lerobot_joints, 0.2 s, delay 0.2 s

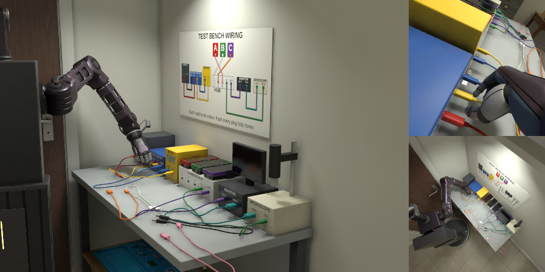R joints 111 16 142 96 -3 29 -32, 322 -498 46, 18 -28 -94, -98 -17 -14, 11, tips 13 23 104, 13 57 105, 5 37 61, -8 34 55, -18 33 49. Torso joints 643. Base. Camera -1545 -241 523, 95 -25 -19, -25 -97 0
{"j1.pos": 110.5, "j2.pos": 16.2, "j3.pos": 142.5, "j4.pos": 96.5, "j5.pos": -3.1, "j6.pos": 29.3, "j7.pos": -32.3, "grip.pos": 14, "thumb_x.pos": 12.5, "thumb_y.pos": 23.4, "thumb_z.pos": 104.2, "index_x.pos": 12.5, "index_y.pos": 56.7, "index_z.pos": 105.4, "middle_x.pos": 5.4, "middle_y.pos": 37.1, "middle_z.pos": 61.3, "ring_x.pos": -8.3, "ring_y.pos": 34.2, "ring_z.pos": 54.7, "little_x.pos": -18.4, "little_y.pos": 33.3, "little_z.pos": 49.4, "t1.pos": 643.0, "forward.pos": 0.0, "left.pos": 0.0, "turn_left.pos": 0.0}

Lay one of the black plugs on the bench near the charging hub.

{"j1.pos": 114.1, "j2.pos": 14.2, "j3.pos": 141.3, "j4.pos": 100.3, "j5.pos": -3.6, "j6.pos": 29.2, "j7.pos": -33.0, "grip.pos": 12, "thumb_x.pos": 12.9, "thumb_y.pos": 22.6, "thumb_z.pos": 104.4, "index_x.pos": 12.3, "index_y.pos": 54.4, "index_z.pos": 104.7, "middle_x.pos": 5.3, "middle_y.pos": 37.3, "middle_z.pos": 61.5, "ring_x.pos": -8.4, "ring_y.pos": 33.4, "ring_z.pos": 55.3, "little_x.pos": -17.6, "little_y.pos": 33.3, "little_z.pos": 49.8, "t1.pos": 643.0, "forward.pos": 0.0, "left.pos": 0.1, "turn_left.pos": 0.0}
